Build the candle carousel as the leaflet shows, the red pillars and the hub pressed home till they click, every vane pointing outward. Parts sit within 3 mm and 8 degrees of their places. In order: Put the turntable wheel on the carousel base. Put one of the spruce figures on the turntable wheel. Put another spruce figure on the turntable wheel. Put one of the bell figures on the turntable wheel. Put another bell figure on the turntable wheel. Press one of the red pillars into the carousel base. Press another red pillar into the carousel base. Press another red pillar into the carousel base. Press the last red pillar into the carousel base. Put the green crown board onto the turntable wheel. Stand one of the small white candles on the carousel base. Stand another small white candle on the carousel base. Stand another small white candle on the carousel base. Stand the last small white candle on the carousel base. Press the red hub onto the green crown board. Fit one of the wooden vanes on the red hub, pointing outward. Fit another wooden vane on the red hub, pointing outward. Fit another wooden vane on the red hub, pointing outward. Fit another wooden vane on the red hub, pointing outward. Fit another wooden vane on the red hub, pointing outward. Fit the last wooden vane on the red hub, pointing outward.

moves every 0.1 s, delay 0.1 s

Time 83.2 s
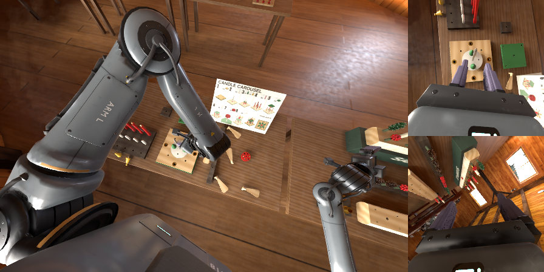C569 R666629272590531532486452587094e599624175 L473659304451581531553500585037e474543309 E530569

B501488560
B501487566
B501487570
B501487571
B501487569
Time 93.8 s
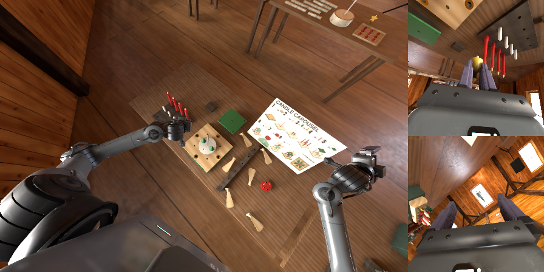C569 R666629272590531531486452587094e598624173 L481670337507578562400501510019e391629277 E530569

L536479488500481500500
L537483487500482500500e557513518
L539488485500482500500e560510515
L540495485500481500500e560505513
L539504486499481500500e558501509
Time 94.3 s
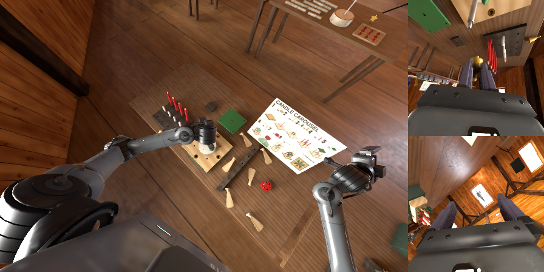C569 R666629272590531531486452587094e598624173 L502662329484578561404501474019e422635287 E530569

L533519487499482500500
L525532489500482500500
L516540492500482500500
L509544495499482499500
L503546496499482499500
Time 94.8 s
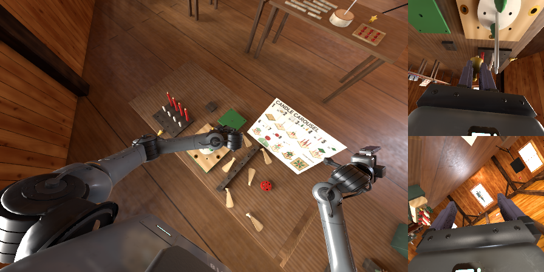C569 R666629272590531531486452587094e598624173 L515679324464578551419501441019e445634286 E530569

L500547496500482499500
L499546497500482499500
L498544498500483499500
L498537498500486499500
L499528499500490499500
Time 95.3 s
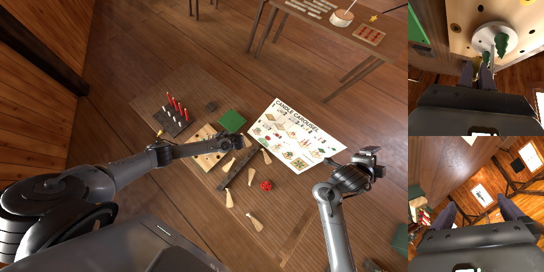C569 R666629272590531531486452587094e598624173 L514704323450578537442501418019e458635280 E530569

L500518499500494499500
L500510500
L500505500
hold
hold
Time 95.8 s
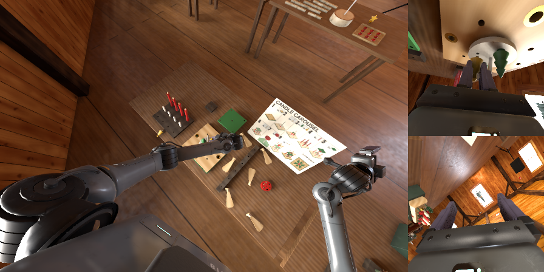C569 R666629272590531532486452587094e598624173 L514709323448579534447502415019e462634278 E530569

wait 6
L499502501
L499505501499500500500
L500506501
L501504500
L500504500
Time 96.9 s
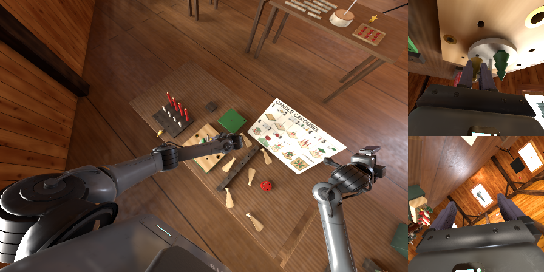C569 R666629272590531532486452587094e598624173 L514711323448579533447501415019e463634278 E530569

L500504500
hold
hold
hold
L500502500
